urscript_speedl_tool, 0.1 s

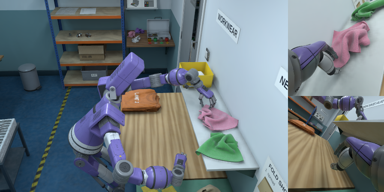R 223 1199 1056, 17 82 55, 24 -57 78, 34, tips 15 23 124, 21 71 125, 4 71 125, -13 71 122. L 405 954 1304, 13 99 -2, -82 12 56, 36, tips 14 -22 124, 21 -72 125, 4 -73 125, -12 -73 121. Base. Camera 2141, 0 56 83, 100 -1 0

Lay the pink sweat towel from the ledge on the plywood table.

speedl(in_tool([0.000, 0.000, 0.000, 0.00, 0.00, 0.00]), a=5) # right
rq_move(165) # right
set_thumb([0.000, 0.000, 0.000]) # right
set_index([0.000, 0.000, 0.000]) # right
set_middle([0.000, 0.000, 0.000]) # right
set_ring([0.000, 0.000, 0.000]) # right
speedl(in_tool([0.000, 0.000, 0.000, 0.00, 0.00, 0.00]), a=5) # left
rq_move(158) # left
set_thumb([0.000, 0.000, 0.000]) # left
set_index([0.000, 0.000, 0.000]) # left
set_middle([0.000, 0.000, 0.000]) # left
set_ring([0.000, 0.000, 0.000]) # left
set_base([0.000, 0.000, 0.00])
